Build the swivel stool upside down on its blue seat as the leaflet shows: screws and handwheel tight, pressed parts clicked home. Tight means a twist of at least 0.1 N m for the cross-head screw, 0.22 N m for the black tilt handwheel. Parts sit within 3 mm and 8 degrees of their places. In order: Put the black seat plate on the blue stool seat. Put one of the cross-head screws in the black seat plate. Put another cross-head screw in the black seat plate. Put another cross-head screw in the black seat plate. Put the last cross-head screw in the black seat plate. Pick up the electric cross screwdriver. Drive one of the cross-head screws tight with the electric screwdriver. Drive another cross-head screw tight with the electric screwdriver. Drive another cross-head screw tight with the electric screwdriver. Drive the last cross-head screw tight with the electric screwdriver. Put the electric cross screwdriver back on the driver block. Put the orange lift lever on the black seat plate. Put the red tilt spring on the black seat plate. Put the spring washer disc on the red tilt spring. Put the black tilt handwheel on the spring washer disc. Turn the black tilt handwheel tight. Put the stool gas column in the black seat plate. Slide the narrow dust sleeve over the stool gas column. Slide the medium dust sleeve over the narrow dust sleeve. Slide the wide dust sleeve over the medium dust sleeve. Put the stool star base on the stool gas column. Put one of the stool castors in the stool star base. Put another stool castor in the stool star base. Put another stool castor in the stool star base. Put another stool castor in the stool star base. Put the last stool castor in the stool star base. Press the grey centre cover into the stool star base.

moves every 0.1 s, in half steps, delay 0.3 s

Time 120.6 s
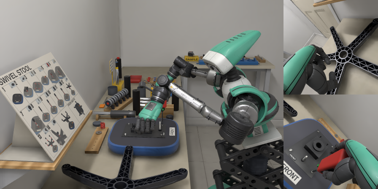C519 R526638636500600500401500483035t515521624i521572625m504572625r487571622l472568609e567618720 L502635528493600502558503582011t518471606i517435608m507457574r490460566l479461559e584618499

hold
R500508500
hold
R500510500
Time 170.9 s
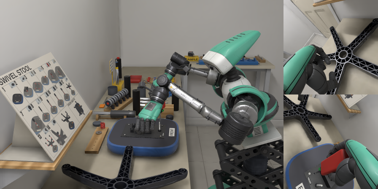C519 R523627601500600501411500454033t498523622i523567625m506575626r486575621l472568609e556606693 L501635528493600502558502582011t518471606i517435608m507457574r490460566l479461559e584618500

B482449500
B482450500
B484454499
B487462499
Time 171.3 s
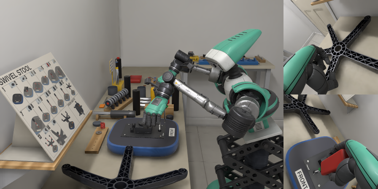C519 R531627617500600500411500454033t498523622i523567625m506575626r486575621l472568609e564606709 L509635544493600502558502582011t518471606i517435608m507457574r490460566l479461559e591618515

B490473500
B494485500
hold
hold
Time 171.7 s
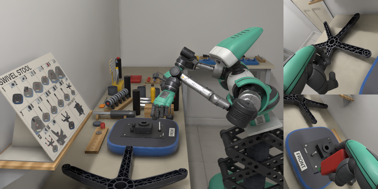C519 R540627637499600500411499454033t498523622i523567625m506575626r486575621l472568609e573606728 L518634565493600502558503581011t518471606i517435608m507457574r490460566l479461559e600618535

hold
hold
Rt516543483
hold
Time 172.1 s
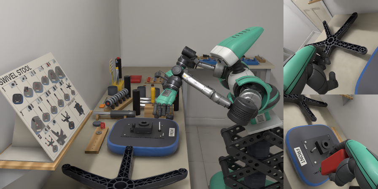C519 R541627640500600500411500454033t498523622i523567625m506575626r486575621l472568609e575606732 L520635567493600502558503581011t518471606i517435608m507457574r490460566l479461559e602618538

hold
hold
R498496517500506500500
R498494537500514500500
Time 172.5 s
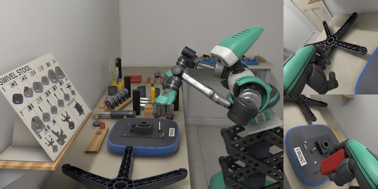C519 R542627640500600500411500454033t499523622i523568625m506575626r486575621l472568609e575606732 L520635568493600502558503581011t518471606i517435608m507457574r490460566l479461559e602618538

R497494561499522502500
R495494580499530502500
R493494592497534501500
R494492597497536501500e530498563
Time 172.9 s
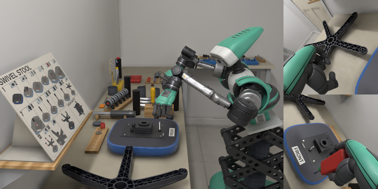C519 R541627644500600500409500458033t499523622i523568625m506575626r486575621l472568609e575606734 L520635567493600502558502581011t518471606i517435608m507457574r490460566l479461559e602618538

R493494599499536502500e533496560
R494492597500536500500e533500556
R494492597500536500500e535500552
R493494599500536500500
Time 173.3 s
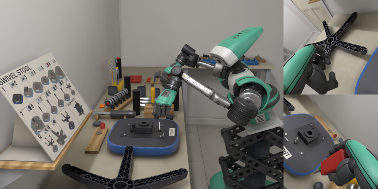C519 R539626662498600498402498481033t499523622i523568625m506575626r486575621l472568609e580607747 L520635567493600502558502581011t518471606i517435608m507457574r490460566l479461559e602618538

R493494599499536502500
R492494596499536502500
R493494592500536500500
R495498584500532500500
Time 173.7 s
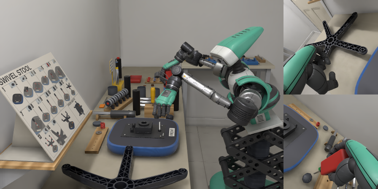C519 R538625683497600498400497508033t499523622i523568625m506575626r486575621l472568609e588608759 L520635567493600502558502581011t518471606i517435608m507457574r490460566l479461559e602618538

R496516560500522500500
R497534534500512500500e519514520
R500538513e512512512
R501530503502502501500e505510507
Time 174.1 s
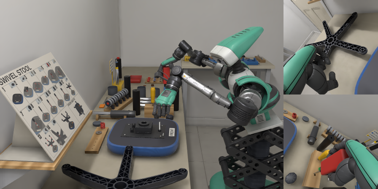C519 R536625703496600497406497534033t499523622i523568625m506575626r486575621l472568609e595610768 L520635567493600502558502581011t518471606i517435608m507457574r490460566l479461559e602618538

R501516498e501506503
hold
hold
R504506497
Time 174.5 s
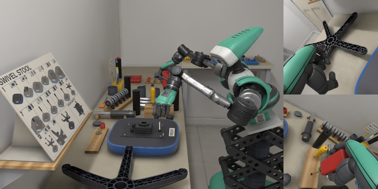C519 R535633708495600497408497539033t499523622i523568625m506575626r486575621l472568609e598613771 L520635567493600502558502581011t518471606i517435608m507457574r490460566l479461559e602618538

R504514497501500503500
R502516496
R501514498502500501500
R502512501
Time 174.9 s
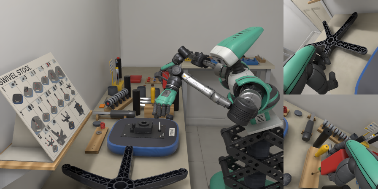C519 R535635707495600497408496539033t499523622i523568625m506575626r486575621l472568609e598613771 L520635567493600502558503581011t518471606i517435608m507457574r490460566l479461559e602618538

R502514501
R502522501
R500530500
R500532500
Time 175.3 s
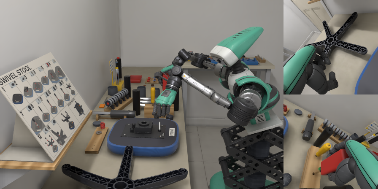C519 R535638707494600498408495539033t499523622i523568625m506575626r486575621l472568609e598615771 L520635567493600502558502581011t518471606i517435608m507457574r490460566l479461559e602618538

R503534499
R503532499
R503524499e505504504
R500512500
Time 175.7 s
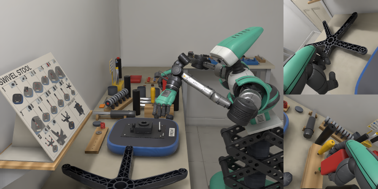C519 R535645707494600498408495539033t499523622i523568625m506575626r486575621l472568609e599618772 L520635567493600502558502581011t518471606i517435608m507457574r490460566l479461559e602618538

hold
hold
hold
R502498501
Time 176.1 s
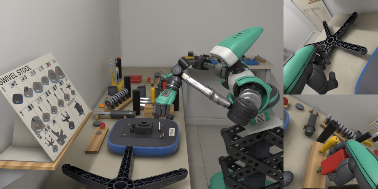C519 R535650707494600498408495539033t499523622i523568625m506575626r486575621l472568609e600619773 L520635567493600502558502581011t518471606i517435608m507457574r490460566l479461559e602618538

R502502501
R502506501
R500506500
R500506500
R503506499
R503506499
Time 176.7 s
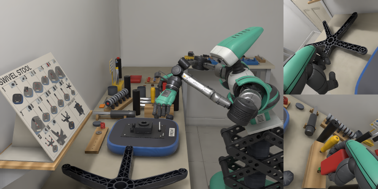C519 R536651707494600498408495539033t499523622i523568625m506575626r486575621l472568609e600620773 L520635567493600502558502581011t518471606i517435608m507457574r490460566l479461559e602618538

R502506501
R500506500
R500498500
hold
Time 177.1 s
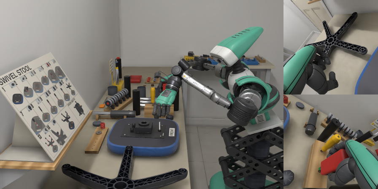C519 R536653707494600498408495539033t499523622i523568625m506575626r486575621l472568609e600621773 L520635567493600502558502581011t518471606i517435608m507457574r490460566l479461559e602618538

hold
hold
hold
hold
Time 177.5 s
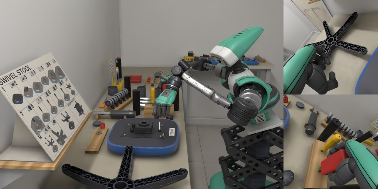C519 R535653707494600498408495539033t499523622i523568625m506575626r486575621l472568609e600621773 L520635567493600502558502581011t518471606i517435608m507457574r490460566l479461559e602618538

R502494501t513540486i498479492m499483494
R502492501t506519496i499490497m499492498r501497500
R502480501t500499500i500501500m500501500r500501500
R501466498l500501500
R501452498t500499500i500502500m500502500r500502500l500502500
R501442498t500499500i500502500m500502500r500503500l500504500
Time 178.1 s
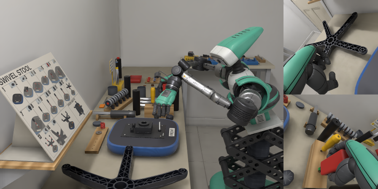C519 R536653707494600498408496539034t499522622i523568625m507575626r486575622l472568609e600621773 L520635567493600502558502581011t518471606i517435608m507457574r490460566l479461559e602618538

R500426500t500497499i500504500m500504500r500505500l500505500
R502416501t508490501i499510500m499508499r501509500l500511500
R502420501t512487502i499515500m498512499r501513500l500516500e494462488
R501434498t512485502i498518500m498515499r501516500l500517499
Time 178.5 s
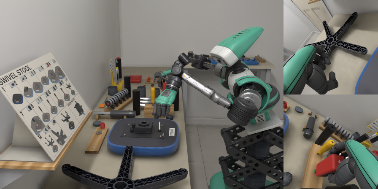C519 R536642707494600498408495539039t499520622i523571625m507578626r486577622l472571609e599618772 L520635567493600502558503581011t518471606i517435608m507457574r490460566l479461559e602618538

R500452500t508490501r501512500l500512498
R500468500t505494500i499506500m499505499r501506500
R502482501t503498500m499499500r501500500l500503499
Rm500496500r500497500
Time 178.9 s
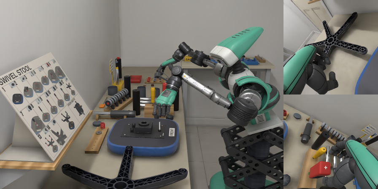C519 R536626707494600498408495539069t511505624i522588625m505592626r487593622l472589609e597611770 L520635567493600502558503581011t518471606i517435608m507457574r490460566l479461559e602618538

Rm500497500r500496500
Rl501499500
Rr500498500
R500500500t501499500i500502500m500501500r500498500l500499501
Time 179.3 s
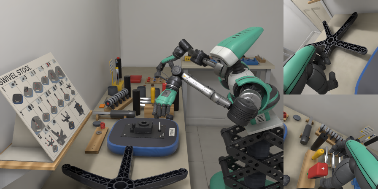C519 R536623707494600498408495539075t514502624i521591625m504592625r488595622l472593608e597609769 L520635567493600502558503581011t518471606i517435608m507457574r490460566l479461559e602618538

Rt501494501i501507501m500505501r500483497l500494502
Rt500489500i502512500m501510501r501457479l503470500
Rt500488499i502511499m502513500r502453459l507448480
Ri502507498m502510499r502467449l506455456
Ri501503499l503478453
Rr501498484l500497472
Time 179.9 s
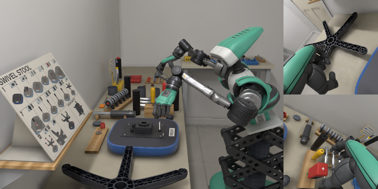C519 R536623707494600498408495539087t515496625i522599626m504596626r488573617l473583610e597609769 L520635567493600502558503581011t518471606i517435608m507457574r490460566l479461559e602618538

Rt500499500r500500496l500501492
Rt500502500i500497500m500497500r500500499l500500497
R496500509506498501500t500507501i500491501m500491500
R491502523512496503500t500513501i500488500m500487500
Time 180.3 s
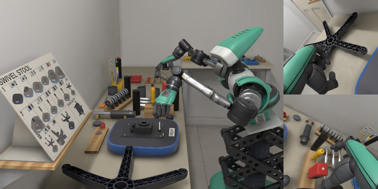C519 R536623707494600498408495539096t515488623i524604625m506606625r490540567l479539563e597609769 L520635567493600502558503581011t518471606i517435608m507457574r490460566l479461559e602618538

R485504537522496506500t500514501i500492499m500487500
R480506546528494507500i500492499m500487500
R481506549530492508500i500489500m500488500
R483504545527492508500t500502498i500489500m500494500
